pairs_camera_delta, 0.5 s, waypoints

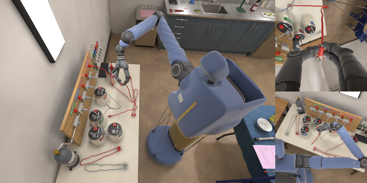R -121 -71 1132, 4 98 21, 93 4 -38, 9, tips 0 -17 176, 15 13 178, -15 17 178. Base. Camera 1460, 6 -57 -82

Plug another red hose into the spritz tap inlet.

position x=+14 y=-19 z=-122 rotation rx=-1.1 ry=+3.3 rz=+3.9 grip=-9 thumb thumb_x=+0 thumb_y=+24 thumb_z=-12 index index_x=+0 index_y=-19 index_z=-9 middle middle_x=+0 middle_y=-20 middle_z=-9
